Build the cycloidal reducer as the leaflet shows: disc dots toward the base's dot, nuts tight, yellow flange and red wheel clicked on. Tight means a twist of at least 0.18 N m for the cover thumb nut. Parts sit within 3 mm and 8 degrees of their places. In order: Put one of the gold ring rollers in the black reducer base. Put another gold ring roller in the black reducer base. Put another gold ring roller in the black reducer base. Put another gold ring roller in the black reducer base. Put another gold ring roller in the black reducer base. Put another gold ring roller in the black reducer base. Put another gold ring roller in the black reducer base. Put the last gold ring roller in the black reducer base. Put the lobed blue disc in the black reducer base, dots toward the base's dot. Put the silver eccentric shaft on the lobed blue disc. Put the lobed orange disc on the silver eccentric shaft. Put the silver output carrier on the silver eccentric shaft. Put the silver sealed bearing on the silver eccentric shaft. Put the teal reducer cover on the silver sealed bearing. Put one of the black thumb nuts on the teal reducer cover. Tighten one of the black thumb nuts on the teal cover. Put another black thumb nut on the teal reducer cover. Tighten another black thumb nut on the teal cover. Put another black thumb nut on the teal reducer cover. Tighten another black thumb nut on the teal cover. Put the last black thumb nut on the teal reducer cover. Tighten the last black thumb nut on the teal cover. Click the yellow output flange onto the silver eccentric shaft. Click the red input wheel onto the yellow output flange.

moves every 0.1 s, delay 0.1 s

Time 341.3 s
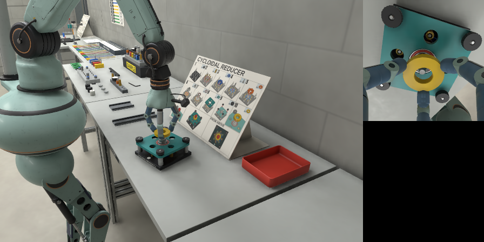C524 R484602454500600501414500450048t500467646i528517646m474515646e438469476

hold
R500500500
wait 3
R500501500
hold
hold
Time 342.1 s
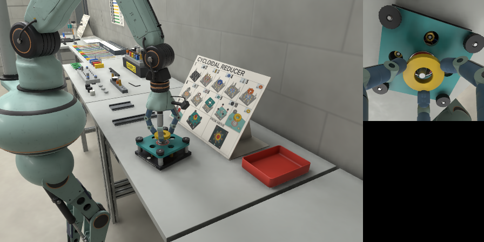C524 R484603454500600500414500450048t500467646i528516646m474515646e439470476

hold
R501500500501500502500t500524490i470482483m528484485
R501501500502500503500t500530486i464478477m535480479
R502502500503500505500t500531485i463478476m536480478
R502501499503500506500
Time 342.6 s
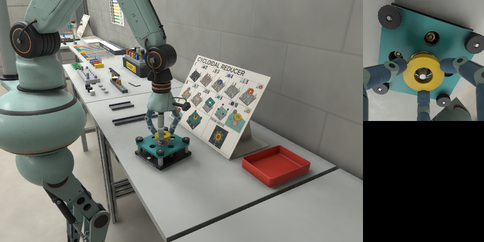C524 R484604455497600502414498450047t500468646i528516646m475515645e440471476

R502502499503500506500
R502502500504500506500
R502501500503500505500
R501501500502500504500
R500502500
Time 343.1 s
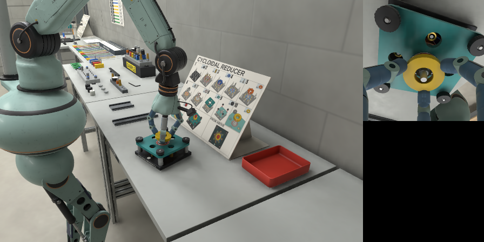C524 R485604454486599508414492449046t500468646i528516646m475515645e443476474

R500503500
R499503500
R498502501
R497501502499500499500
R497501502499500498500
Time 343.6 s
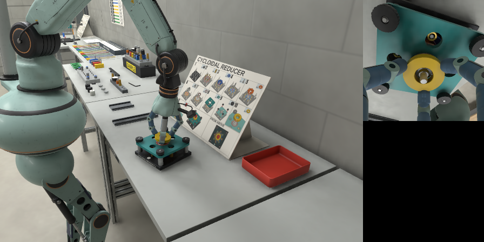C524 R484606455485599508414491449046t500468646i528516646m475515645e444477473

R498500501498500496500
R498500501497500495500
R498500502496500494500
R498501501496500493500
R499504501496500494500
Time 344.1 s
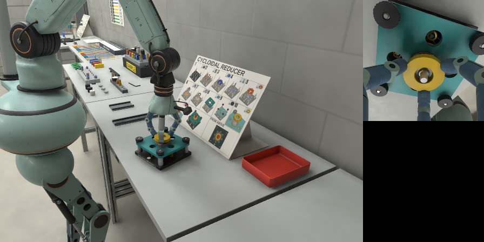C524 R484606455495600503414497450046t500468646i528516646m475515645e442474475

R500507500497500495500
R501507500t500530486i463477475m535480478
R501507500
R500509500
R500510500i463478478m535479477
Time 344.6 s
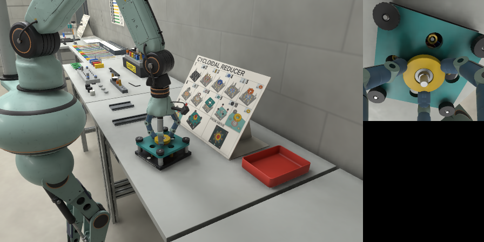C524 R484608455501600499414500450046t500469645i528516645m475515645e441473476

R500507500
R500502500
R500499500
R500497500
R501496500
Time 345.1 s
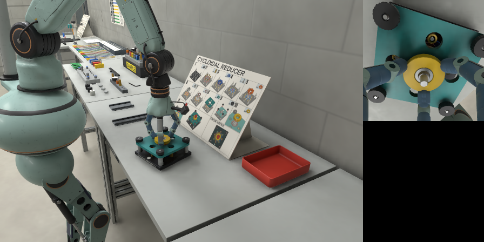C524 R484608455500600499414500450046t500469645i528517646m475515645e441473476

hold
R500499500
hold
Rt500523491i471482485m528483485
R500500500t500508498i489493497m510494497
Rt500499500i501500500m499500500
R500496500t500497500i503502500m498501500
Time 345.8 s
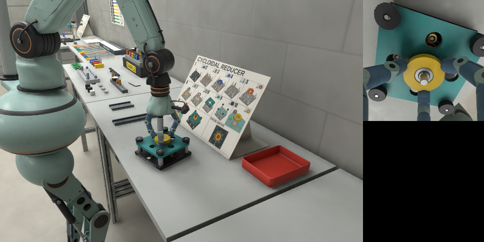C524 R484607455500600499414500450047t500468646i528517646m474515646e441472476

R500490500t500496500i504502500m497502500
R500487500t500494500i505503500m493504500
R500488500501500500500i504502500
R500493500
Ri501500500
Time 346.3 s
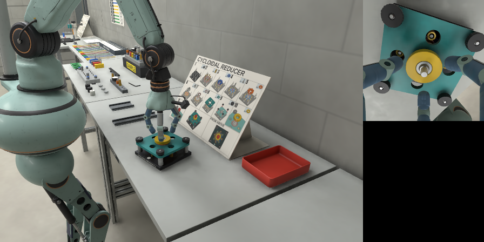C524 R484603455501600500414500450061t500461646i534520646m468519646e438469477

hold
hold
R499492504t500511500i491494500m509494500
R498485511500499500500t500507499i491494498m509494498
R495487526500498500500t500502500i497498500m503498500
